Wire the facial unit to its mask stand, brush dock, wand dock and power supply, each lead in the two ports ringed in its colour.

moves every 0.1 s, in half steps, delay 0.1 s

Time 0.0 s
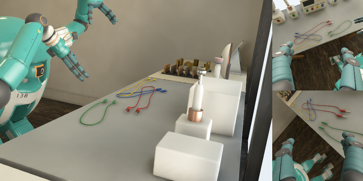C515 R446548519550566556543537418126t500425646i512574647m488574647e407555428 L459505601546581462428508431126t500575645i512426647m488426647e418513670

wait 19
B504501501
B515504503
B530507506
B543510509
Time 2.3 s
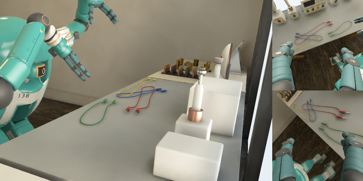C515 R451548518550566556544536418126t500425646i512574647m488574647e414555427 L464504601546580463429508430126t500575645i512426647m488426647e423514669

B552513512
B557515513
B557515513
B552513511
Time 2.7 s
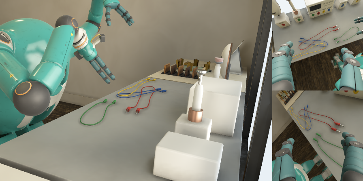C515 R477548516547566558547537420126t500425646i512574647m488574647e443555424 L487505599547581464432508427126t500575645i512426647m488426647e442514666

B543510509
B531507507
B516504504
hold
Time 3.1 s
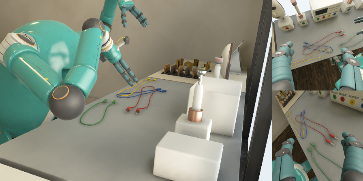C515 R493548515546566559549537421126t500425646i512574647m488574647e460555422 L501505598548581466433508426126t500575645i512426647m488426647e454513665

hold
hold
hold
hold
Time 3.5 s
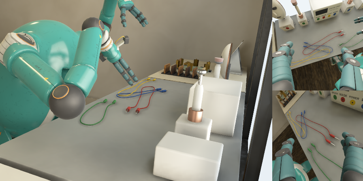C515 R492548516546566559549537421126t500425646i512574647m488574647e459555423 L500505599548581465433508426126t500575645i512426647m488426647e454513665

hold
hold
R503500489493496493500t500504500i500496500m500496500 L507506484499504504500t500496500i500504500m500504500
R508498472483490486500t500512500i500488500m500488500 L517512466497510511500t500488500i500512500m500512500
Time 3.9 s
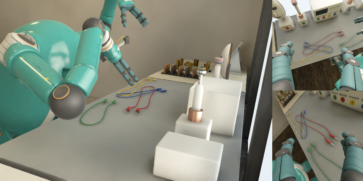C515 R492548515547566558550534421126t500426646i512573647m488573647e459554422 L500505597547581465432507427126t500574646i512427647m488427647e455513665

R514496449466482478500 L529526439492518523500t500488500i500512500m500512500
R516496429452476469500t500510499i500489499m500489499 L536538415488524533500t500490500i500511500m500511500
R515496416442472468500t500507499i500490499m500490499 L537548402485526538500t500493500i500511500m500511500
R513494412436470471500t500506500i500489500m500489500 L534556399481524540500t500494500i500511500m500511500
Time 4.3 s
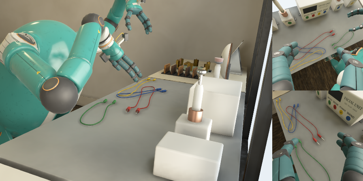C515 R496547500553573543567496425102t500439645i512558647m488558647e453546414 L507513580521585452422485439102t500561646i512441647m488441647e468508662

R510492409433470477500t500506500i500488500m500488500 L529562399475520543500t500494500i500511500m500511500
R505494409432470481500t500506500i500487498m500487498 L522564401472514546500t500494499i500511499m500511499
R502494409431470485500t500508500i500488494m500488494 L517566402471508547500t500493500i500511495m500511495
R500494408431470491500t500508500i500487488m500487488 L516568404469502548500t500492499i500512490m500512490
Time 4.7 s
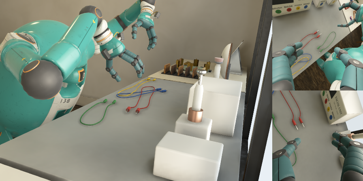C515 R497546480558580517577454455079t500447645i512543644m488543644e445535408 L511527558487576436428449454081t500553646i512455646m488455646e482506656

R498494405431472496500t500509499i500488486m500488486e456446479 L515568405467492551500t500492500i500513485m500513485
R495494405429472501500t500509496i500489490m500489490e446440475 L515568408467486554500t500491496i500511488m500511488
R491494404431472505500t500509492i500495495m500495495e446450481 L513568412467478554500t500491493i500510493m500510493
R489498403435472509500t500510488i500497498m500497498 L518568416469468554500t500491490i500503498m500503498
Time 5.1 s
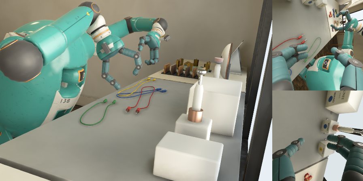C515 R496545459558580487581441501054t500458642i512529631m488529631e434524403 L513541538468548418459415466055t500543642i512470631m488470631e494509650

R489500400439472511500t500512487i500497499m500497499 L522568421474460555500t500488487i500503499m500503499
R488504395442474513500t500510491 L525566426479454555500t500489491
R485508395445474513500t500508498 L528562435488448555500i500501500m500501500
R485510398451476513500t500494505 L529558445495446554500t500497503i500507498m500507498
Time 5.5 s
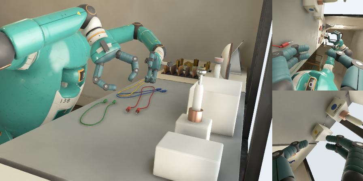C515 R494546436556575465581458540039t500471630i512527630m488527630e418521399 L519554522483524404508404474040t500530630i512473630m488473630e505517644

R482510401455476512500t500499500 L524552453505446552500t500505502i500501500m500501500
R481508405458476509500t500500498 L517548460513448552500t500499498
R478504411458476509500 L505538466523448554500t500497497e525560480
R477498418458474509500t500502498 L490526473536448558500
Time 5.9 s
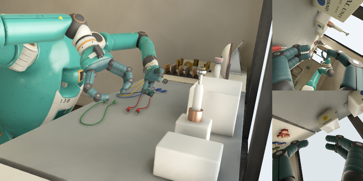C515 R490547415559565452574481565040t500470630i512527630m488527630e396513400 L523565512510532406553418478038t500529630i512474630m488474630e511530640

R480496432463476509500t500503499 L474516483550454557500t500498499
R484494456475482506500 L466510498561462555500
R491496477484488504500t500502500 L461512512570470552500
L463518523575476549500
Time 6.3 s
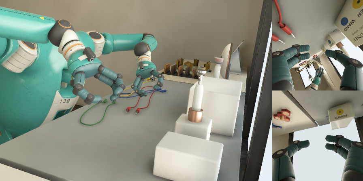C515 R487546405563558448564499577037t500472629i512527630m488527630e382503406 L516569512513573433587459472036t500527629i512474630m488474630e521524625

L468522527577480544500
L472524526570484537500
L478522523558488529500
L486518517541494521500
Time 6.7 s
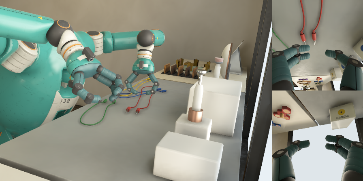C515 R487546405563558448564500577037t500472629i512527630m488527630e382503406 L509574519495597478596499473036t500527629i512474630m488474630e528520605

L493512510524496512500
L497506503510498504500
hold
hold
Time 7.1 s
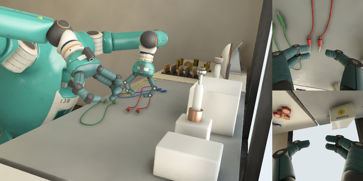C515 R487546405563558448564500577037t500472629i512527630m488527630e382503406 L508575520490599488597507475036t500527629i512474630m488474630e529520600

L503520500501498504500t500498500i500502500m500502500
L504540501502494510500t500495500i500505500m500505500
L504554501502492513500
L504558501503494511500i500505500m500505500
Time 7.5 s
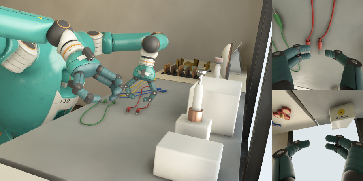C515 R487546405563558448564500577037t500472629i512527630m488527630e382503406 L509583520484598489597513478029t500524629i512477630m488477630e530525601

L503552500503496508500t500498500i500505500m500505500
L501540499t500498500i500505500m500505500
L501526499t500497500i500505500m500505500
L500514500t500496500i500505500m500505500
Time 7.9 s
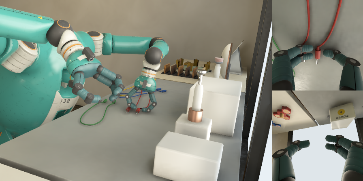C515 R487546405563558448564500577037t500472629i512527630m488527630e382503406 L509591520481598490597517480021t500521628i512483630m488483630e530530600

Li500505500m500505500
Lt500498501i500505500m500505500
Lt500498501i500505500m500505500
Lt500497501i500505500m500505500
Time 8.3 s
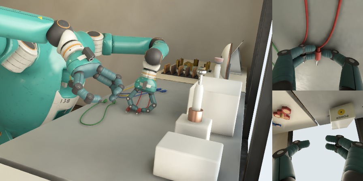C515 R487546405563558448564500577037t500472629i512527630m488527630e382503406 L509591520481598489597516480012t500517628i512488630m488488630e530530600

Lt500502502i500505500m500499500
Li500505500m500499500
L499506501t500501502i500499500m500501500
Lt500491497i500506496m500509496
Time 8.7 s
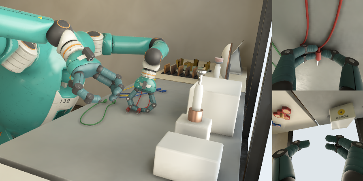C515 R487546405563557448564500577037t500472629i512527630m488527630e382503406 L509591520481598489597516480010t500517628i512492631m488488631e530530600

Lt500482490i500513491m500516491
Lt500476484i500520486m500522486
hold
L497500503t500477484
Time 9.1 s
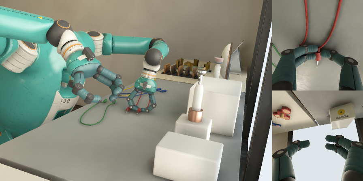C515 R487546405563558448564500577037t500472629i512527630m488527630e382503406 L509592520481598489597516480006t500514628i512493629m488490630e530530600

L497494503i500519487m500522486
L501478504501498501500t500476483i500520487e499480504
L513458507500490500500t500476482m500523485
L531450519499464499500
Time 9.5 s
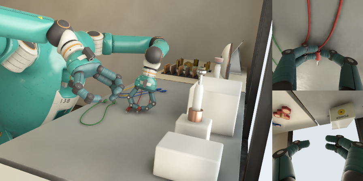C515 R487546405563557448564500577037t500472629i512527630m488527630e382503406 L510587521481598489597517483005t500514629i512493630m488490631e530527602

L547452529500438497500t500476481i500521485m500524484
L555462532500424494500
L557478531501420493500
L560488531503418494500e486476534
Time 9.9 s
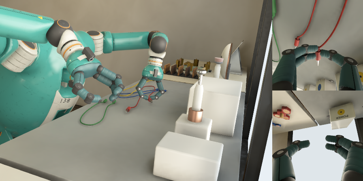C515 R487546405563557448564500577037t500472629i512527630m488527630e382503406 L522579527493598482593513534005t500514629i512494630m488490631e526521612

L564496526504416496500
L570502523504418496500
L575510520504424496500
L578518512503438497500
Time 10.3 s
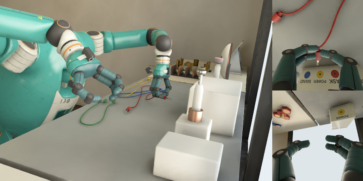C515 R487546405563557448564500577037t500472629i512527630m488527630e382503406 L537579533506599485557509582005t500514629i512494630m488490631e525519616

L574522502503454497500
L555520495501476499500
L534516494
L516508496
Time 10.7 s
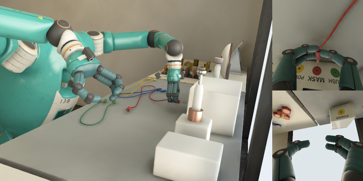C515 R487546405563558448564500577037t500472629i512527630m488527630e382503406 L549584533510599488538507592005t500514629i512494630m488490631e526522612

L504502499
hold
hold
L508496494501502501500e503492489
L518494487503506503500
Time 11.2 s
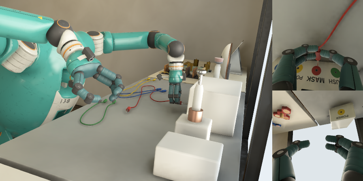C515 R487546405563557448564500577037t500472629i512527630m488527630e382503406 L550584532510599488539507592005t500514629i512494630m488490631e527522611

L524496487
L524500490
L524500490
L524500490
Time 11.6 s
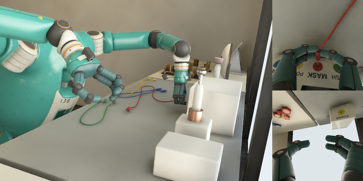C515 R487546405563558448564500577037t500472629i512527630m488527630e382503406 L556583530508599489541507591005t500514629i512494630m488490631e528522607

L515500493
hold
hold
hold
L508500497
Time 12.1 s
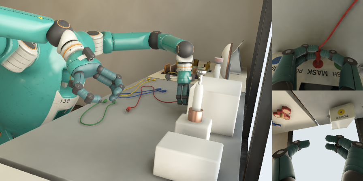C515 R487546405563558448564500577037t500472629i512527630m488527630e382503406 L558583529508599489541507591005t500514629i512494630m488490631e529523606

L518500493
L524498490
L524498490
L527498490
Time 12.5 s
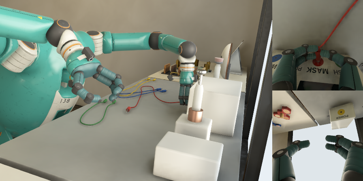C515 R487546405563557448564500577037t500472629i512527630m488527630e382503406 L561583527508599489541506591005t500514629i512494630m488490631e529523603

L528500488
L521500490
hold
hold
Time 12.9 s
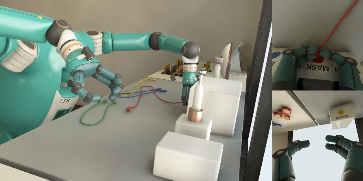C515 R487546405563557448564500577037t500472629i512527630m488527630e382503406 L563583527508599490541506591005t500514629i512494630m488490631e530524601

hold
L518498493
hold
L510498496
L500498500
L497500500
L497500500
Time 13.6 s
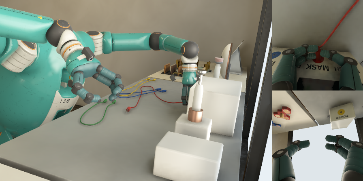C515 R487546405563558448564500577037t500472629i512527630m488527630e382503406 L563583527509599489541506591005t500514629i512494630m488490632e529523602

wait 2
Lt500477484i500518488m500521486
L500500500t500489492i500504495m500507493
L500498500t500506499i500486500m500490498
L499494501t500514502i500481500m500484499
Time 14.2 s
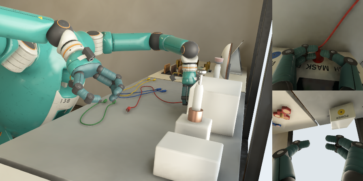C515 R487546405563558448564500577037t500472629i512527630m488527630e382503406 L563583527508599489541506591007t500514629i512491630m488488631e529524602

L493480507t500516503i500479501m500482500
L486468523500498500500i500488501m500488501
L478458557500492500500t500504500i500495500m500496500e481470560
L471456592500484500500t500500499e466464589
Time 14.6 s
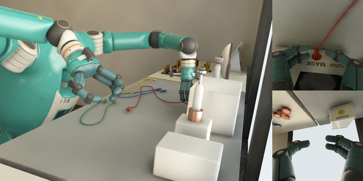C515 R487546405563558448564500577037t500472629i512527630m488527630e382503406 L560577533509599489539507592039t500529631i512473631m488473631e527520609

L469464615500472500500t500498498i500501500e454470604
L469474623500460500500e443476607
L472482626500452500500e433474602
L473490625500448500500
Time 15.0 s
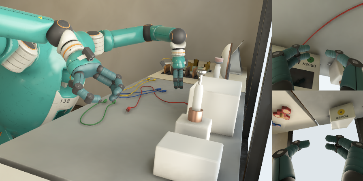C515 R487546405563557448564500577037t500472629i512527630m488527630e382503406 L553571559513599491512507599037t500527629i512474631m488473631e515514632

L473498625500446500500
L476502625500446500500
L477506623500444500500
L479510619501442501500
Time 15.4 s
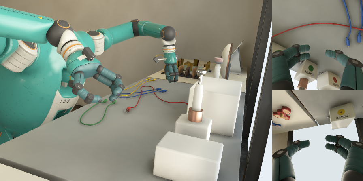C515 R487546405563557448564500577037t500472629i512527630m488527630e382503406 L547571586516599497471508596037t500527629i512474631m488473631e496509649

L481518608501448501500
L485524589500456500500
L492526559500470500500
L495524531503484500500
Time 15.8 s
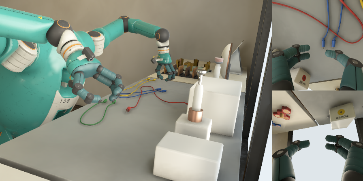C515 R487546405563557448564500577037t500472629i512527630m488527630e382503406 L544575605516599502442508581037t500527629i512474631m488473631e483506656

L499516513
L500504503500498500500
hold
hold
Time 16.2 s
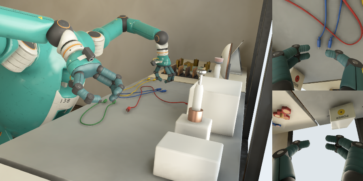C515 R487546405563558448564500577037t500472629i512527630m488527630e382503406 L543577606515599503439507579037t500527629i512474631m488473631e482506656

L501518499507500507500t500497500i500504500m500504500
L500536497516498515500t500496500i500505500m500505500
L500546497517496520500i500505500m500505500
L500548500516496518500t500497500i500505500m500505500
